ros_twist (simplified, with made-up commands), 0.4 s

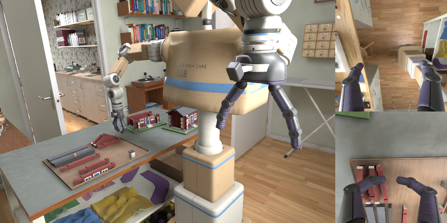R 136 -524 70, 0 0 -100, 7 100 0, 21, tips 0 -19 130, 0 19 131. L 408 391 399, 0 0 -100, 0 -100 0, 126, tips 0 75 146, 0 -74 147. Base. Camera 809 569 575, -67 -68 -30, -70 71 -5

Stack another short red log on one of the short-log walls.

right_twist: {linear: {x: 0.203, y: 0.119, z: -0.021}, angular: {x: 0.01, y: 0.00, z: 0.06}}
right_gripper: {position: 0.021}
right_thumb: {thumb_x: 0.000, thumb_y: 0.000, thumb_z: 0.000}
right_index: {index_x: 0.000, index_y: 0.000, index_z: 0.000}
left_twist: {linear: {x: 0.001, y: 0.000, z: 0.000}, angular: {x: 0.00, y: 0.00, z: 0.00}}
left_gripper: {position: 0.126}
left_thumb: {thumb_x: 0.000, thumb_y: 0.000, thumb_z: 0.000}
left_index: {index_x: 0.000, index_y: 0.000, index_z: 0.000}
cmd_vel: {linear: {x: 0.000, y: 0.000}, angular: {z: 0.000}}
